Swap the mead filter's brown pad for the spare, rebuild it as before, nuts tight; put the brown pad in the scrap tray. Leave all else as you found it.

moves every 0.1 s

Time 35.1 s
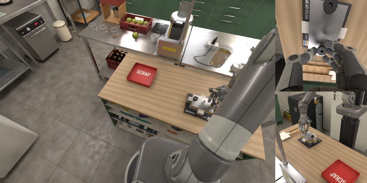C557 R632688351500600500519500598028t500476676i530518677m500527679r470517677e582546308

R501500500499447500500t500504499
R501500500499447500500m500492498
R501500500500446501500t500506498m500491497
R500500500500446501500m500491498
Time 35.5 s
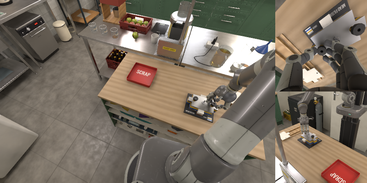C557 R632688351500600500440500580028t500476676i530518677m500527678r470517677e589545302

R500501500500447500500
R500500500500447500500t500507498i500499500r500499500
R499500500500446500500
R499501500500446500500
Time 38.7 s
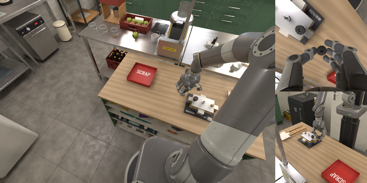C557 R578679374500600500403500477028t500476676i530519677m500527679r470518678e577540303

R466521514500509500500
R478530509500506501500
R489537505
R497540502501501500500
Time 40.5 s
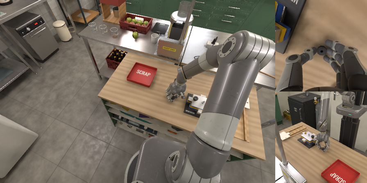C557 R569709378500600500401500485031t500474676i530521677m500529679r470520678e574557323

Rt500492499i500509500m500507499r500511500
Rt500493500i500509501m500504500
Rm500500499
Ri500504501m500498500
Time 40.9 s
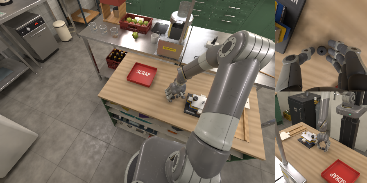C557 R569709378500600500401500485043t500467676i530530678m500533678r470530678e574557323

Rt500499500r500502500
hold
R500499500
hold
R500498500500501500500
R500492500500506500500
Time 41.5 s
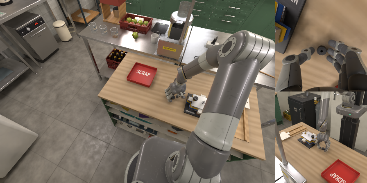C557 R569708378500600500401500486042t500466676i530531678m500532678r470532678e574557323

R500483500500514500500
R500475500500522500500
R500468499500528500500
R501464500500533500500
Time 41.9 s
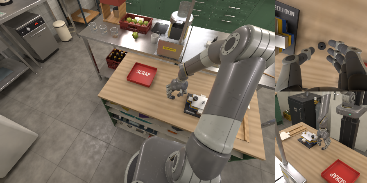C557 R569698378500600500402500517042t500466676i530531678m500532678r470532678e571550318

R501464500500537500500
R503467498499542500500
R506472497499548501500
R509478497500553500500
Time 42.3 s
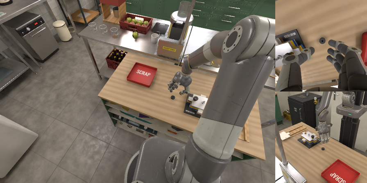C557 R571683377500600500433500574042t500466676i530531678m500532678r470532678e563541311

R510486496500554500500
R511492495499553500500
R513497495499553500500
R514499494500554500500
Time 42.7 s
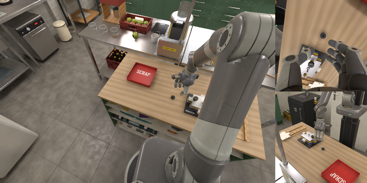C557 R575679375500600500500500600042t500466676i530531678m500532678r470532678e557538309

R514500494500554500500
R513500494500553500500
R513500494500553500500
R514500494500554500500
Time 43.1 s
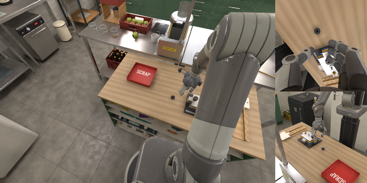C557 R582679372499600500581500559042t500466676i530531678m500532678r470532678e553538310

R514500495500554499500
R514500495500553499500
R513500495500553500500
R514500494500554500500
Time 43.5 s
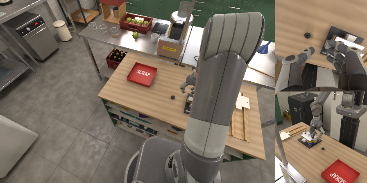C557 R588679370500600500598500479042t500466676i530531678m500532678r470532678e547540313

R514500494500554500500
R513500494500554500500
R513500494500554499500e482510512
R514500494500553499500e481512513
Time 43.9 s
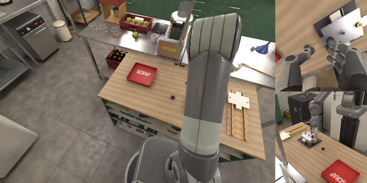C557 R594679367500600501549500413042t500466676i530531678m500532678r470532678e541543317

R513500494500553500500
R514500495500553500500
R514500495500553500500
R512501495500551500500
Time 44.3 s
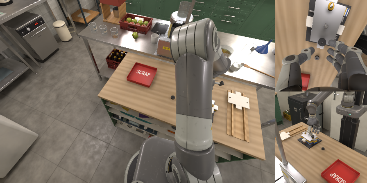C557 R600679365500600500469500405042t500466676i530531678m500532678r470532678e534550323

R510502496499547500500
R507503497499541500500
R503504499500537500500
R500504500500531499500
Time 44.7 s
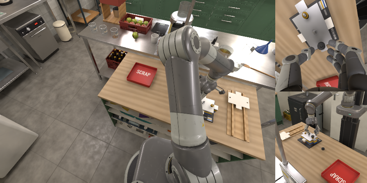C557 R604680364500600500421500439042t500466676i530531678m500532678r470532678e528558328

R500504500500522499500
R500503500500513500500
R500501499500505500500
R500500500500501500500
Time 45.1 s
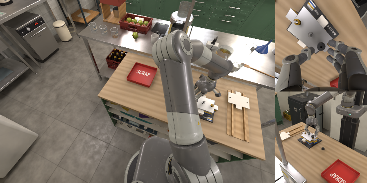C557 R603681364500600500406500465042t500466676i530531678m500532678r470532678e525562330

R500500500
hold
hold
hold
hold
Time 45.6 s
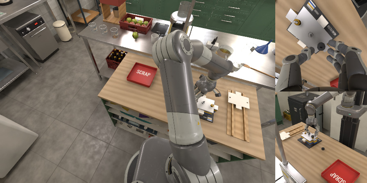C557 R603681364500600500406500465042t500466676i530531678m500532678r470532678e525562331

R500504500
R501509499
R501513499
R500515500
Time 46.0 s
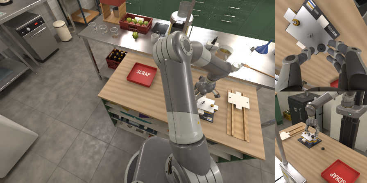C557 R604685363500600499406500465042t500466676i530531678m500532678r470532678e526564332

R500513500
R500510500
R500505500
hold
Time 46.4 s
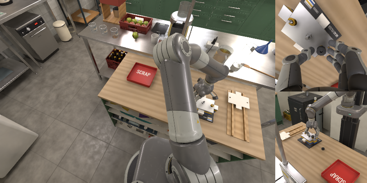C557 R604689363500600499406500465042t500466676i530531678m500532678r470532678e526566334

hold
Rt500505500i500496500m500495500r500497500
Ri500495500r500490500
R500500500501499500500t500506500i500495500m500494500
Rt500505500i500495500m500494500r500496500
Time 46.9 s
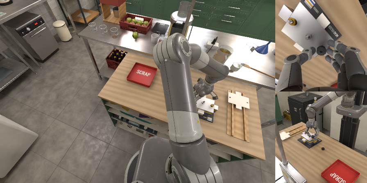C557 R604689364500600500407500464034t500471676i530527678m500528678r470525678e526566333

R501500500500498500500t500505500i500495500m500499500r500497500
R501500500500496500500t500505498i500498499m500496498
R500500500500492500500t500516494i500493498m500490497r500492498
R500500500500487500500t500524490i500489496m500484495r500488496
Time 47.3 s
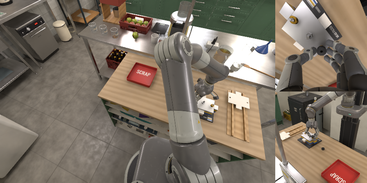C557 R604689363500600500409500458030t500474676i530522677m500527678r470521678e527565333

R500500500500478500500t500524489i500489496m500484495r500489496
R499500499500469500500t500524490i500492497m500481494r500491497
R498499499499458500500t500520492i500497499m500481495r500497499
R498499498499450500500t500518493
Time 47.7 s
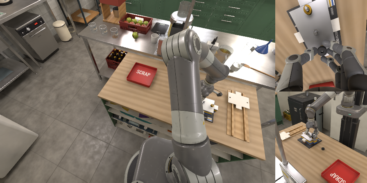C557 R604690364500600500438500421028t500477675i530512674m500528678r470509674e533560331

R498499498500447500500t500516494i500502501m500483495r500502501e524478486
R498499497500446500500t500514495i500503502m500484496r500503502
R498500497500445500500t500513496i500504502m500485496r500504502
R499500497500445500500t500512496m500486496
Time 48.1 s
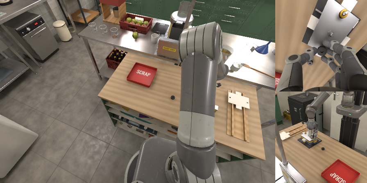C557 R603689364500600500505500400028t500476675i530514675m500527678r470511675e543552325

R499500497500446500500t500511497i500503501m500489498r500503501
R500500497500446501500t500510497m500488497
R500500497500446501500t500509497i500502501r500502501
R500500497500446500500t500509497m500489497r500502500
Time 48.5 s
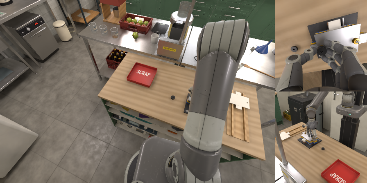C557 R603689364500600500578500437029t500475676i530516676m500527679r470514676e553547320

R501500497500446500500t500508497i500502500r500502500
R501500497500446500500i500502500m500490497
R501500497500445500500
R502500498500446500500t500511496i500499500m500488497r500499500
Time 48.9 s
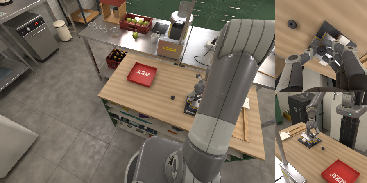C557 R603689364500600500597500525029t500475676i530519676m500527679r470516676e562544315

R502500498499446500500t500513495i500497499m500487496r500498499
R502500498499446500500t500514495r500497499
R502500499500446501500m500486496
R502500499500446501500
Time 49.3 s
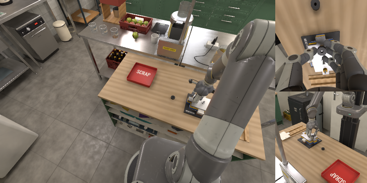C557 R603689363500600500547500588028t500476675i530516676m500527679r470514675e571543311

R502500500500446500500
R502500500500445500500t500512496
R502500500500445500500
R502500501500446500500
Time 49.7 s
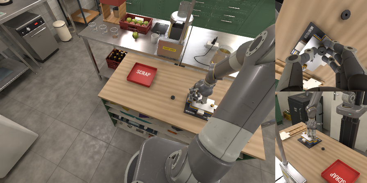C557 R603689363500600500465500594028t500476675i530516676m500528679r470514675e578543306

R501500501500446500500t500511496m500486496r500501500
R500500501500446500500t500511497i500501501r500501501
R500500501500446500500
R500500501499446500500
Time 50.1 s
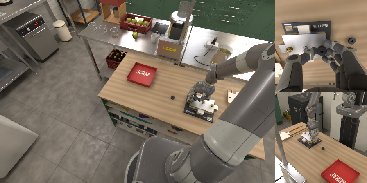C557 R604689363500600501407500537028t500476676i530517676m500527679r470515676e586544302

R499500501499446500500
R499501500500447500500t500509497i500501500m500489497r500501500
R499501500500447500500t500507497m500490497r500502500
R498500500500448500500t500506498i500502500m500491498
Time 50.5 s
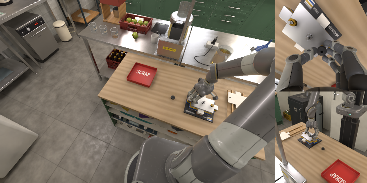C557 R604689364500600500410500457029t500475676i530518677m500527679r470516676e594546299

R498500499500458501500m500490497
R499501499500470501500t500510497i500499500m500489497r500499500
R499501499500484500500t500513496m500488497r500498500
Rt500514495i500497499m500487496r500497499
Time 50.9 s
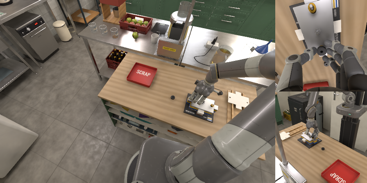C557 R604689364500600500441500420029t500475676i530518677m500527678r470516676e598548296

hold
Rt500512496i500499500r500499500
Rt500508497m500490497
Rt500503499m500497499
Rt500499500i500501500m500501500r500501500
R499500498499503500500t500498500i500503500m500502500r500503500
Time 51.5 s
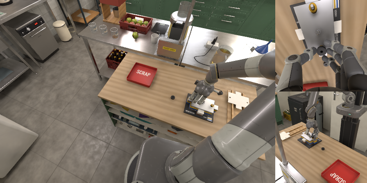C557 R604689364500600500440500420031t500474676i530517676m500528679r470514676e598548296

R499500499499506500500t500497500i500504500m500503500r500504500
R499501499500511500500t500497500i500505500m500505500r500505500
R500500499500517500500t500493500i500511501m500505500r500512501
R500499499500527500500t500492500m500502500r500512502
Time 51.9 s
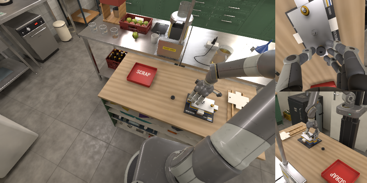C557 R604689364500600500424500435041t500468676i530525677m500533679r470523677e597547297

R500498500500536500500t500496500i500508502r500510502
R500497500500545500500i500505501m500499500r500506501
R501497500500553500500t500501500
R500498499500556500500
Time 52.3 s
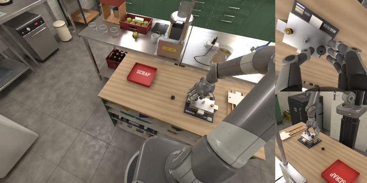C557 R604688363500600500400500502043t500466676i530531678m500532679r470531678e591545299

R500499500500557500500
R500499500500557500500
R500500500500557500500
R499500500500556500500
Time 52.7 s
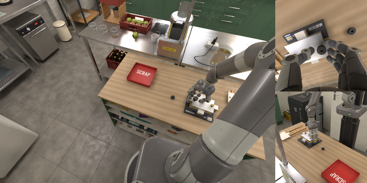C557 R604688363500600501439499579043t500466676i530531678m500532679r470531678e583543303

R499500499499556500500
R500500499499556500500
R500500500500557500500
R499500500500557499500
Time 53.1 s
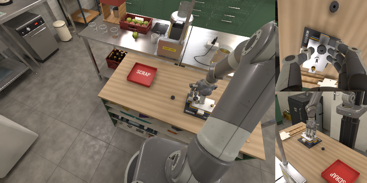C557 R604688363500600500511500599043t500466676i530531678m500532679r470531678e575542308

R499500500500556499500
R499500500500556500500
R500500500500556500500
R500500500500557500500
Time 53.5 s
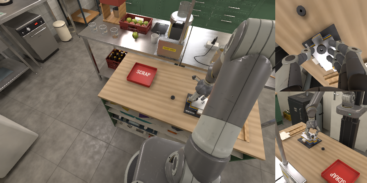C557 R603688363500600500589500545043t500466676i530532678m500532679r470531678e566543312

R500500501500557500500
R500500501500556500500
R500500500500556500500
R500500500500556500500
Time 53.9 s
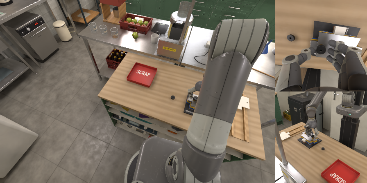C557 R603688363500600500596500470043t500466676i530532678m500532679r470531678e557545317

R500499501500557499500
R500500501500557499500
R500500500500556500500
R501500500500556500500
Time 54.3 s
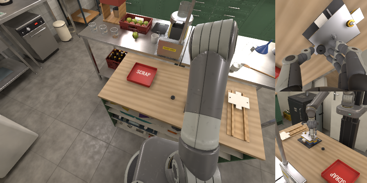C557 R603688364500600500527500404043t500466676i530532678m500532679r470531678e547549322

R501500500500556500500
R500500500500556500500
R500501500500556500500
R500502500500557500500
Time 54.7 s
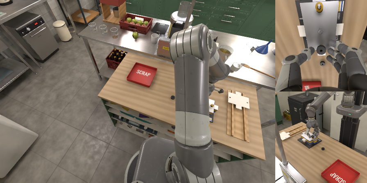C557 R604688364500600500443500418043t500466676i530532678m500532679r470531678e537555328

R500502499500555500500
R500503499500543500500
R501503500500530500500
R501502500500516500500
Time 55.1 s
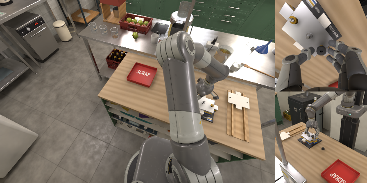C557 R604689364500600500408500461043t500466676i530532678m500532679r470531678e529564333

hold
hold
hold
Rt500505500i500492500m500494500r500495500
Ri500490500
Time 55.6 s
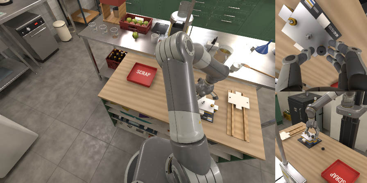C557 R604689364500600500406500465043t500466676i530531678m500532679r470531678e528564333

R500500500500498500500t500505500i500495500m500494499r500495500
R500500500500496500500t500505500i500496500m500494499r500495500
R500500500500492500500t500505500m500495500r500495500
R500499500500487500500t500501500i500499500m500499500r500501500
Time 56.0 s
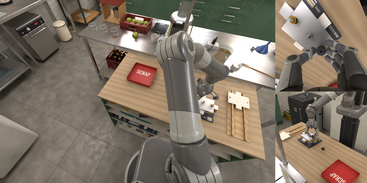C557 R604689364500600500409500458029t500473676i530523678m500525678r470524678e529563332

R501499500500478500500t500507498i500496499m500496499r500498499
R501500500499469500500t500517493i500491497m500490496r500493497
R500500500500458500500t500524490i500487496m500486495r500488496
R500500499500450500500t500521491i500491497
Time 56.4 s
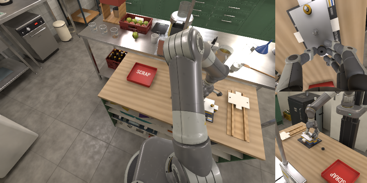C557 R604689364500600500438500421026t500477675i530515676m500526678r470518676e534558330

R499499498500447500500t500520492i500494498m500483495r500493498
R499499498500446500500t500517493r500498500
R499499497500446500500t500515495i500500501m500484496r500500501
R499499497500447500500t500512496i500502502m500487497r500503502
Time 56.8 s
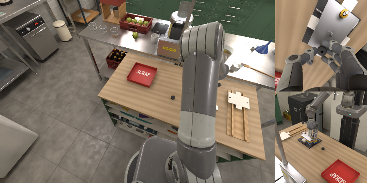C557 R604689364500600500506500400026t500477674i530510674m500526678r470512674e544552325

R500499497500447500500t500511496i500504501m500488497
R500499497500446500500t500509497i500504501m500490497r500504501
R500500497500446500500t500506498i500504501m500491498r500504501
R501500497500446500500t500505499i500504501m500492498r500504501
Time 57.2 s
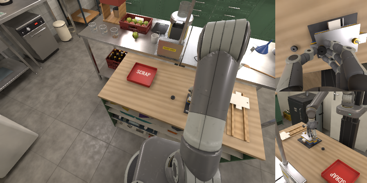C557 R603689364501600500584499446027t500476675i530514676m500526679r470516676e553547320

R501500497500447501500m500491498
R501500497500447501500t500507498i500501500
R501500498500446500500
R501500498500446500500t500509497i500499500m500491497r500499500
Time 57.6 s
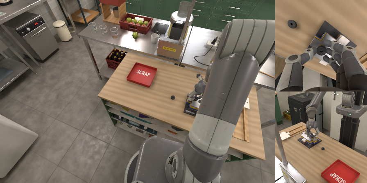C557 R603689364500600500597500526027t500475676i530516676m500525679r470519677e562544315

R501500498499446500500
R501500498499446500500
R501500498500447500500
R502500499500447501500t500507498
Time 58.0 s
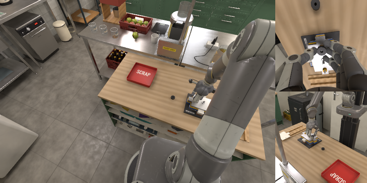C557 R603689363501600500555500584027t500476675i530516676m500526679r470518677e570543310

R502500499500446501500
R501500499500446500500
R501500500500447500500
R501500500500447500500t500506498i500501500r500501500
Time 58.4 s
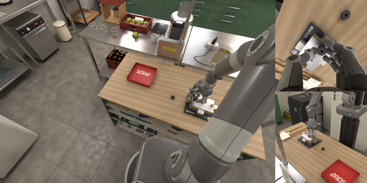C557 R604689363500600500465500594027t500476675i530516676m500526679r470518677e579543306

R501500500500446500500
R501500500500446500500
R500500500500447500500
R500500500499447500500t500507498i500499500m500489497r500499500
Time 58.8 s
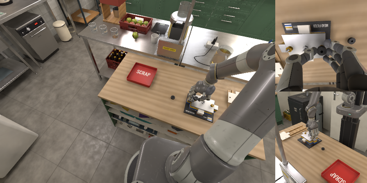C557 R604689363500600501407500537027t500476675i530516676m500526678r470519677e587544302

R500500500499446500500t500508498
R499500500500446500500
R499500500500446500500
R499500499500449501500t500507498m500491498
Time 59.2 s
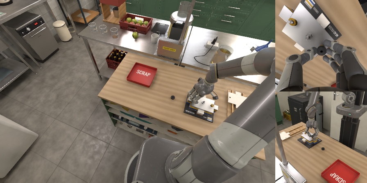C557 R604689364500600500410500456027t500476676i530516676m500526678r470518677e594546298

R499500499500458501500t500506498i500501500m500492498r500501500
R499500499500470500500t500505499i500501501
R499501499500484500500t500504499i500502501m500493498r500502501
Rm500492498
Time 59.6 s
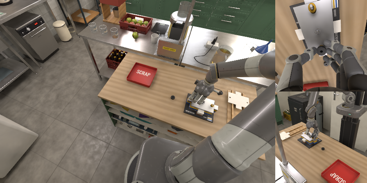C557 R604689364500600500441500419027t500475676i530517677m500526679r470519677e598548296

Rt500504499m500493498
Rt500503499i500501500m500494498r500501500
Rt500502499m500495499
Rt500501500m500499500
R500500499500501500500t500499500m500501500
